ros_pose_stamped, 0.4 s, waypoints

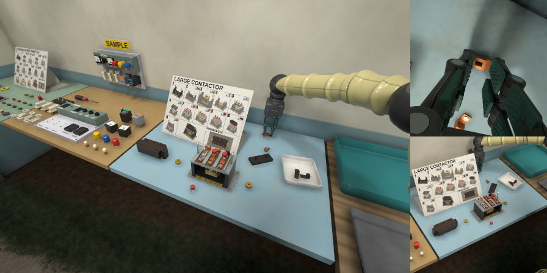R 963 -60 49, 1 0 -100, -2 -100 0, 22. Base. Camera 133 25 579, 76 23 -60, 29 -96 0
pose: {position: {x: 0.9632, y: -0.0604, z: 0.0486}, orientation: {x: 1.000, y: -0.012, z: 0.003, w: 0.002}}
gripper: {position: 0.0221}
base: {forward: 0.0000, left: 0.0000, turn_left: 0.000}

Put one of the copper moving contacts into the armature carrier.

pose: {position: {x: 0.9678, y: -0.0595, z: 0.0383}, orientation: {x: 1.000, y: -0.023, z: 0.000, w: 0.007}}
gripper: {position: 0.0334}
